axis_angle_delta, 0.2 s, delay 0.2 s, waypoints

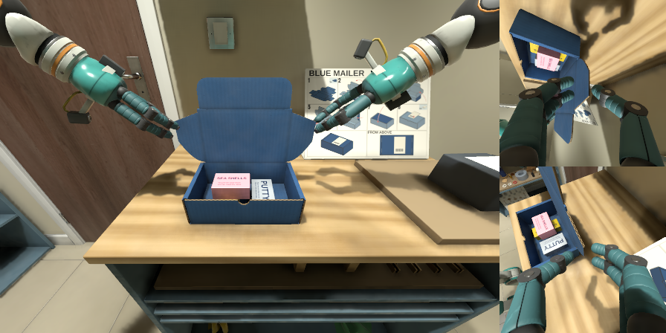R 550 -159 167, 29 65 -70, 91 -42 -1, 26, tips 0 -22 145, 12 21 146, -12 21 146. L 545 174 167, 31 -64 -71, 90 43 0, 26, tips 0 22 145, 12 -21 147, -12 -20 147. Base. Head 0 31. Camera 198 0 276, 85 0 -52, 0 -100 0

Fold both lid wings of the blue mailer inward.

right position: 0.0 0.1 -0.1; rotation: -0.33 -0.71 0.62 0.4; gripper: 2.6; thumb: 0.0 0.0 0.0; index: 0.0 0.1 0.0; middle: 0.0 0.1 0.0
left position: 0.0 -0.1 -0.1; rotation: 0.97 0.04 -0.22 0.1; gripper: 2.6; thumb: 0.0 0.0 0.0; index: 0.0 0.0 0.0; middle: 0.0 0.0 0.0
base: 0.0 0.0 0.0
head: 0.1 0.0
